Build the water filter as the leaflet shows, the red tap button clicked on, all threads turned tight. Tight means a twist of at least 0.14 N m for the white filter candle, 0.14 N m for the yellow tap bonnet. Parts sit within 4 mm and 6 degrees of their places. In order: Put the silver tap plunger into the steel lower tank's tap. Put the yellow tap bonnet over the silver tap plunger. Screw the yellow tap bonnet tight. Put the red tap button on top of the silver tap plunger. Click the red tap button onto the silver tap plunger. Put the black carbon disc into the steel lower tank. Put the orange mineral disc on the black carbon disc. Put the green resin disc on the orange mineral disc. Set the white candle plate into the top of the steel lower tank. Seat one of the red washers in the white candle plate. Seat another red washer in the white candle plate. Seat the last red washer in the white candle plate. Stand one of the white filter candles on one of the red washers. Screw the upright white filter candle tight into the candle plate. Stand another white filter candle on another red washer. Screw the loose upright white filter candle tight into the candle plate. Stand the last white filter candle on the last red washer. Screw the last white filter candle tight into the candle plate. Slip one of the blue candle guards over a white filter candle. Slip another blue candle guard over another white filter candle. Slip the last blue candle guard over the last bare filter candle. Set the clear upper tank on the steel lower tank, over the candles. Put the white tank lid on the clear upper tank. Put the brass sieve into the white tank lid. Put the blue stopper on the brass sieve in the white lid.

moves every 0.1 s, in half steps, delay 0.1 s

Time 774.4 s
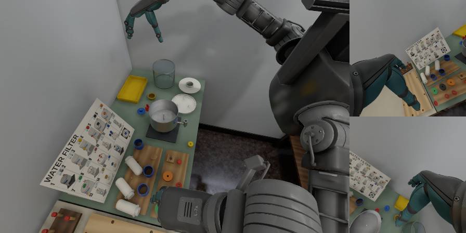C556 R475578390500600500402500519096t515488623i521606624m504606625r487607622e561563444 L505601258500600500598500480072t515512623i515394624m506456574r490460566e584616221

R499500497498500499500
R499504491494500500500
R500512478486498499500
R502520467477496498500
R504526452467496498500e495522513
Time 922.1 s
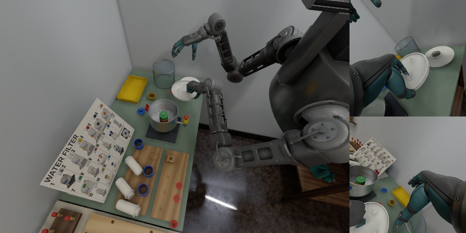C556 R517632439476597496404475484096t515488623i521606624m504606625r487607622e603664447 L532677415492599511562514423029t515485624i515426625m506456563r490458556e558657302

L453416439502516501500
L447424432500516500500
L445432427500516500500
L441442421500516500500
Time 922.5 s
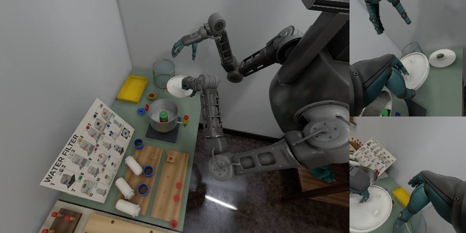C556 R517632439476597496404475484096t515488623i521606624m504606625r487607622e603664447 L523660402493599512553514416029t515485624i515426625m506456563r490458556e551651292

L438452416500518500500
L436464412501516498500
L434474412503516499500
L434492412502516501500
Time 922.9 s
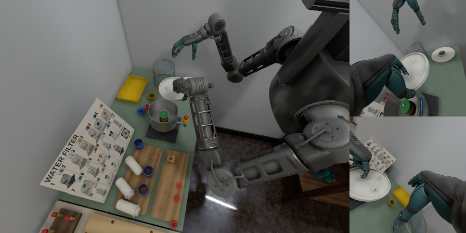C556 R517632439476597496404475484096t515488623i521606624m504606625r487607622e603664447 L512652387495599513543514411029t515485624i515426625m506456563r490458556e548646281

L434510410500514500500
L443532422500512500500
L455550439500512500500
L472556461500510500500
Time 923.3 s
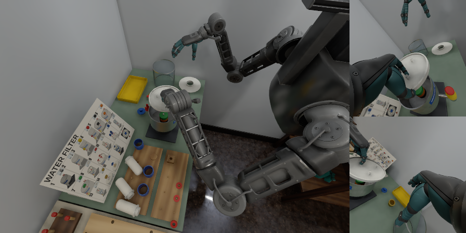C556 R517632439476597496404475484096t515488623i521606624m504606625r487607622e603664447 L497655368497599514533514407029t515485624i515426625m506456563r490458556e551643267

L486548482502506501500
L496532494
Lt502482497r499499500
hold
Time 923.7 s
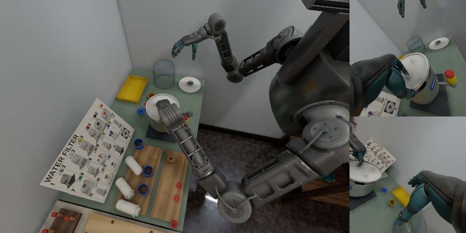C556 R517632439476597496404475484096t515488623i521606624m504606625r487607622e603664447 L495664364497599514529514406029t515485624i515426625m506456563r490458556e553645265

hold
L498498499500502500500
hold
hold
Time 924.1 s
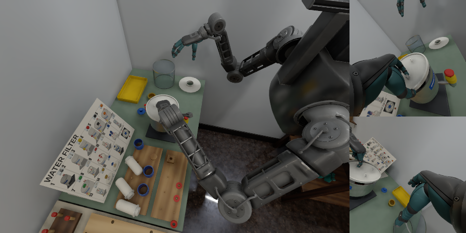C556 R517632439476597496404475484096t515488623i521606624m504606625r487607622e603664447 L495664364497599514529514405029t516485624i515426625m506456563r489457556e553645265

hold
L504502501501502503500
L506506502502504505500
L504508501502504505500
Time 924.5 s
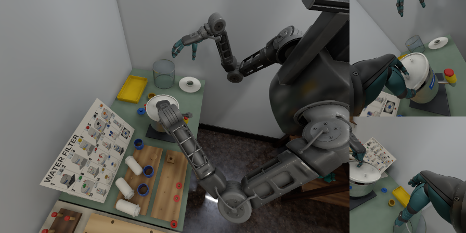C556 R517632439476597496404475484096t515488623i521606624m504606625r487607622e603664447 L495664364496599514528515405029t516485624i515426625m506456563r489457556e553645265

L500510500
L500516500
L500520500
L500518500
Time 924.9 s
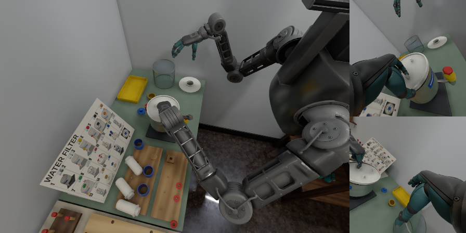C556 R517632439476597496404475484096t515488623i521606624m504606625r487607622e603664447 L495667364495599515526516405029t516485624i515426625m506456563r489457556e555646264

L500512500
hold
hold
hold
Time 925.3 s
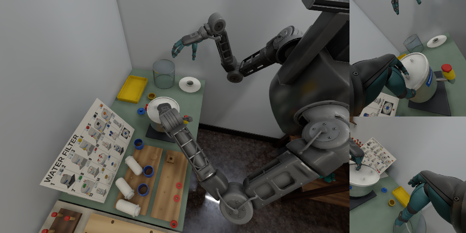C556 R517632439476597496404475484096t515488623i521606624m504606625r487607622e603664447 L495669364495599515526516405030t516486624i515425625m506456563r489457556e555646264

L500500500t501491499i501509498
Lt500501500i500501500
Lt500502500i500498500
Lt500504500i500496500
Lt500505500i500492500m500501503r500501502
Lt499504500m500500506r501502506
Lt499500500i500496500m500501507r501503507
Lm500500506r500502506
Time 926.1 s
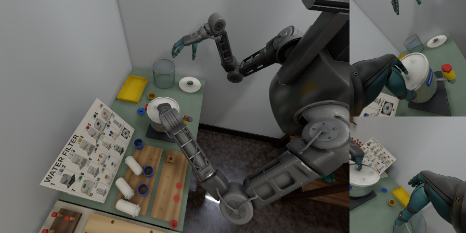C556 R517632439476597496404475484096t515488623i521606624m504606625r487607622e603664447 L495669364495599515526516405039t516491624i515418626m506456567r490459560e555646264

Lm500500505r500501504
Lt500499500i500501500r500500503
Lm500500502
hold
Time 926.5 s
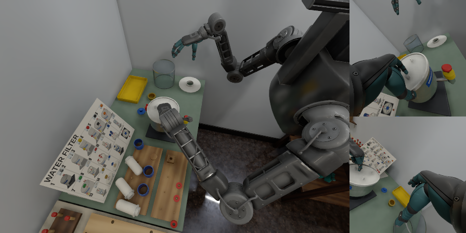C556 R517632439476597496404475484096t515488623i521606624m504606625r487607622e603664447 L495669364495599515526516405037t515489624i515418626m506457574r490460566e555646264

hold
L500486500
L500472500
L500468500
L500476500
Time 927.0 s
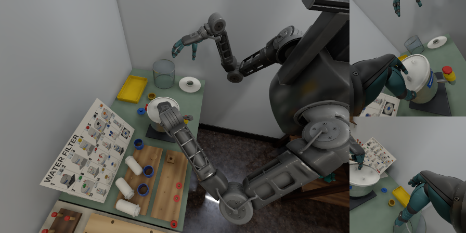C556 R517632439476597496404475484096t515488623i521606624m504606625r487607622e603664447 L495666364495599515526516405037t515489624i515418626m506457574r490460566e554646264

L500486500
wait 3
Li500499500
Lt500505501i500493501
Lt500513501i500484500
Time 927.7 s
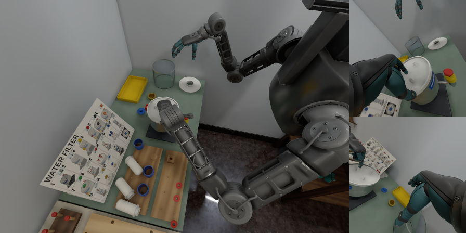C556 R517632439476597496404475484096t515488623i521606624m504606625r487607622e603664447 L495663364495599515526516405037t515489624i515417626m506457574r490460566e553645264

Lt500519499i500480498
Lt500517498i500485497
Li500492498
hold
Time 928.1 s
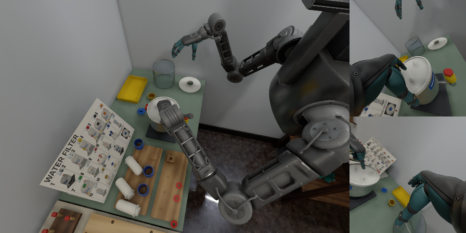C556 R517632439476597496404475484096t515488623i521606624m504606625r487607622e603664447 L495663364495599515526516405068t515510624i515396624m506457574r490460566e553645264

hold
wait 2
L502496484498496499500t500492501i500514502
L508496464498492499500t500489501i500517499
L514508437496484499500t500487500i500515496
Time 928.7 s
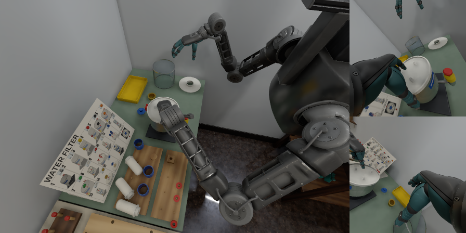C556 R517632439476597496404475484096t515488623i521606624m504606625r487607622e603664447 L496663361495599514529515405058t515505624i515407625m506457574r490460566e555644261

L519522419496480499500t500489496i500513485
L521534407496476499500t500488490i501512485e556484417
L522540406494474498500t500488484i501509489
L523542404494472498500t501490487i501503496
